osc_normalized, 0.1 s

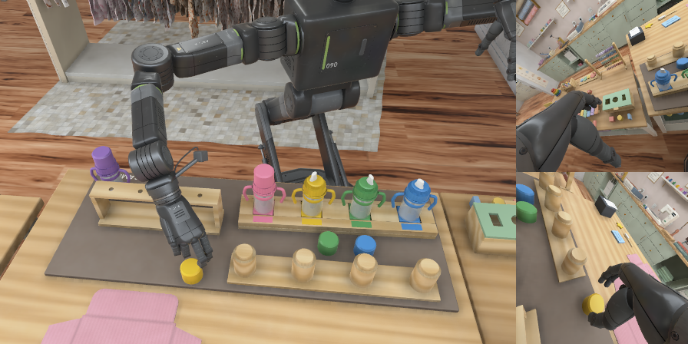R 500 -543 102, 0 1 -100, 95 31 0, 59, tips 15 10 124, 24 83 125, 6 84 125, -10 40 66, -22 39 59. L 374 243 352, 0 0 -100, -100 0 0, 96, tips 15 12 123, 21 -106 124, 4 -106 125, -13 -107 122, -28 -104 102. Base. Camera 1028 -556 855, -67 20 -71, 30 95 -1

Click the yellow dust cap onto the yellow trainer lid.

[0.016, -0.024, -0.046, 0.000, 0.000, 0.000, -0.23, 0.000, 0.000, 0.000, 0.000, 0.000, 0.000, 0.000, 0.000, 0.000, 0.000, 0.000, 0.000, 0.000, 0.000, 0.000, 0.002, 0.000, -0.001, 0.000, 0.000, 0.000, -1.00, 0.000, 0.000, 0.000, 0.000, 0.000, 0.000, 0.000, 0.000, 0.000, 0.000, 0.000, 0.000, 0.000, 0.000, 0.000, 0.000, 0.000, 0.000]
